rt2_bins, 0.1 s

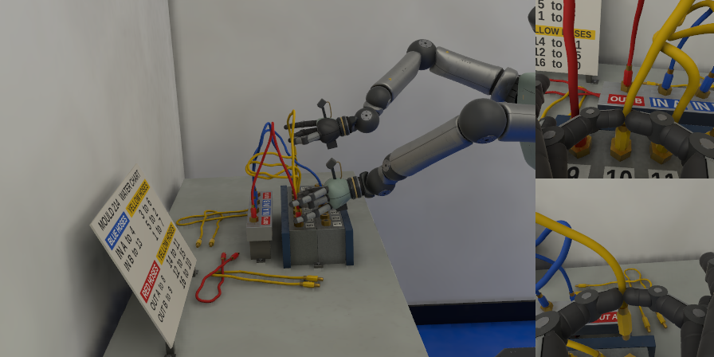R 807 -136 258, 98 0 -20, 0 -100 0, 0, tips 0 -11 130, 23 77 145, 0 6 132, -23 83 144. L 806 131 152, 98 1 -19, 1 -100 1, 0, tips 0 10 129, 23 -77 145, 0 -8 132, -23 -77 145. Base. Camera 833 1755 726, 3 -95 -30, -100 -1 -5

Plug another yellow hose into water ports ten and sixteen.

0 128 128 128 128 128 128 255 128 128 128 128 128 128 128 128 128 128 128 128 128 128 132 128 128 128 255 128 136 132 128 121 124 128 117 136 128 123 125 128 128 128
